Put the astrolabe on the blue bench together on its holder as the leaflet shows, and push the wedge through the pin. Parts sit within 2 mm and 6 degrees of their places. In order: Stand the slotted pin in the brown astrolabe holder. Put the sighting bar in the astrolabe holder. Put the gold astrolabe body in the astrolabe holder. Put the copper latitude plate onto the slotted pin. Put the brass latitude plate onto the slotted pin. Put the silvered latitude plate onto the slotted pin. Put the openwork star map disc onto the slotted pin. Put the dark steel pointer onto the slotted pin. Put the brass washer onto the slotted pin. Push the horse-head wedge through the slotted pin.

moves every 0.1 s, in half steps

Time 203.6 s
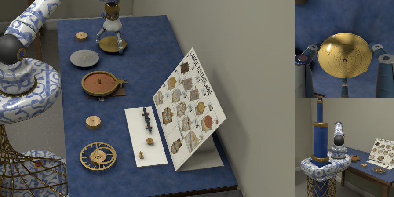C542 R475809698500600500600500509133t500426648i565536648m435537647e425706646

R499462498
R499460498
R502466499
R502480499
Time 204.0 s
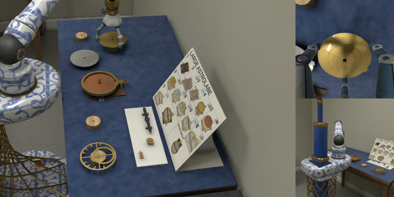C542 R475802698500600500600500509133t500426648i565536648m435537647e424702645

hold
hold
hold
R498490489i484493503
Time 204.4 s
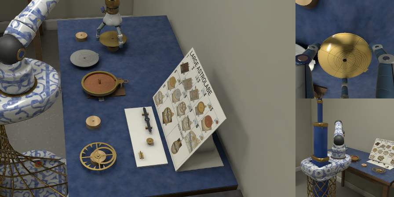C542 R475801698500600500600500509133t500426648i565536648m435537647e424702645

R495484477501500502500
R494474457e488458481
R494468438500498500500
R491468418
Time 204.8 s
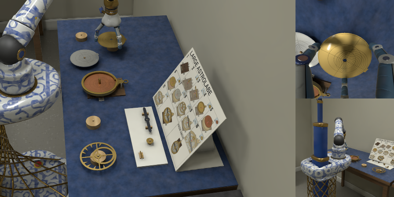C542 R474796688500600501599500510133t500426648i564537648m435537647e421693641

R489476408498498501500
R488486399498496501500
R487494397498496501500
R487496393
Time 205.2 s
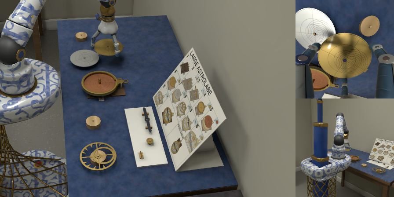C542 R471794667500600501599500512133t500426648i564537648m435537647e419680630

R488496394498498501500
R488496394498496501500
R488498394
R488498394498496501500
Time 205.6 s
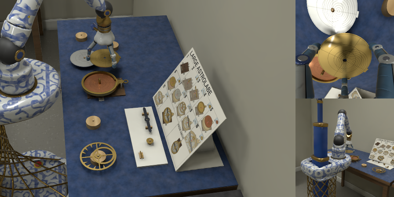C542 R469794645500600501599500514133t500426648i564537648m435537647e419672619

R486498395
R487496397498498501500
R488498401498498501500
R490502417498496501500
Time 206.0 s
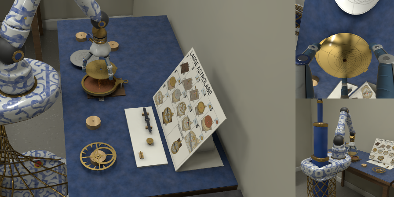C542 R466794624500600501599500517133t500426648i564537648m435537647e418666608

R492506439
R496512464
R499516484
R500512496
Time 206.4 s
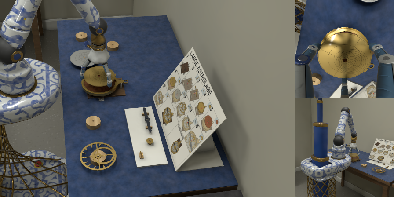C542 R465797617500600500598500518133t500426648i564537648m435537647e420665605

hold
hold
hold
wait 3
R500502500
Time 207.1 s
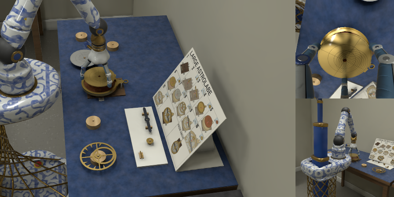C542 R465797617500600500598500518133t500426648i564537648m435537647e420666605

R500506500
R500508500
R500508500
R500510500
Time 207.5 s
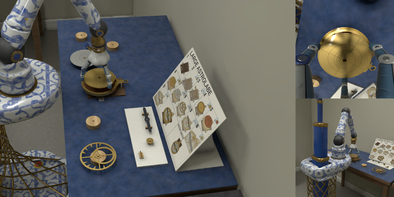C542 R465799617500600500598500517133t500426648i564537648m435537647e422667606

R502510499499498498500
R502512499
R499512498500500500500
hold
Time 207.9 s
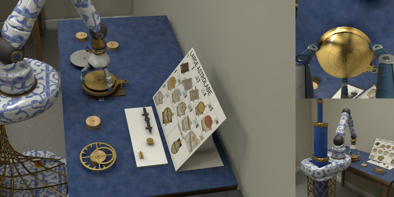C542 R465802617500600499598500518133t500426648i564537648m435537647e424668607

R500500500
hold
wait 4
R500500500t500505501i492496502m508495502
Rt500501500i500500501m500500501
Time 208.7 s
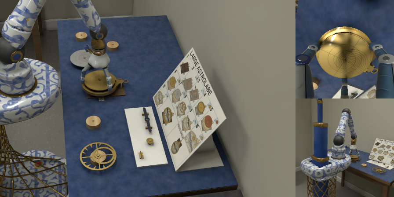C542 R465802617500600500598500518133t500426648i564537648m435537647e424668607

Rt500499500i501501500m499501500
Rt500498500i501501500m499501500
Rt500494500i504502500m497502500
Rt500492498i507504498m494504498
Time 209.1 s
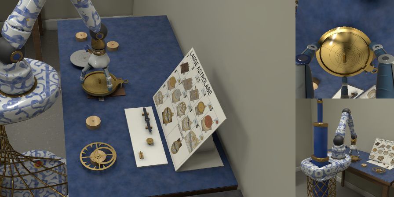C542 R465802617500600500598500518138t500423648i566538648m433538647e424668607

hold
hold
Rt500498499
Rt500499500i501501499m499501500
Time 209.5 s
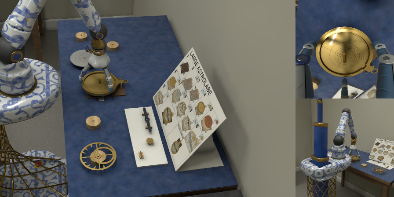C542 R465802617500600500598500518142t500416645i572541646m428541645e424668607

hold
hold
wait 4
R500488500
R498476501
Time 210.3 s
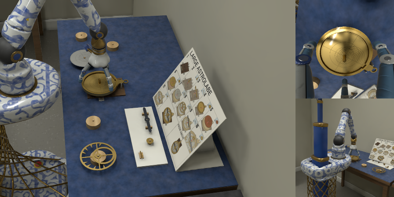C542 R465800617500600500598500518142t500416646i572542645m427542646e424668607

R491462513500496500500
R485456528500494500500
R474470556500488500500
R465490579500484500500
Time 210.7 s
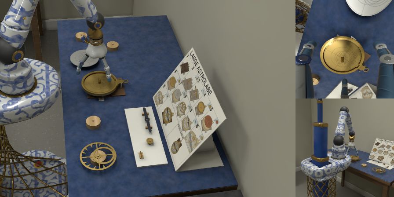C542 R461794626500600500597500524142t500416646i572542645m427542646e417664606

R459502592500480500500e477508543
R458504595500480500500e477510545
R458504595501480502500
R457504593501480502500
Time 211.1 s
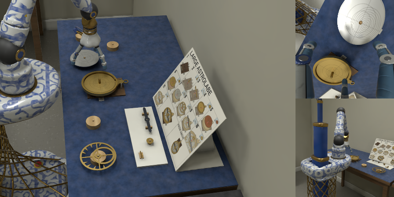C542 R453795646500600499593500538142t500416646i572542645m427542646e412666615

R457504593500480500500
R458504590502480499500
R467514575503484501500
R476526555501488502500
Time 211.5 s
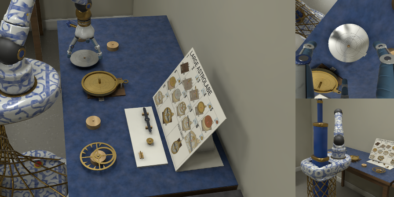C542 R445797663500600499587500549142t500416646i572542645m427542646e409670623

R486530530
R493526511502498499500
R499514503
R500504500
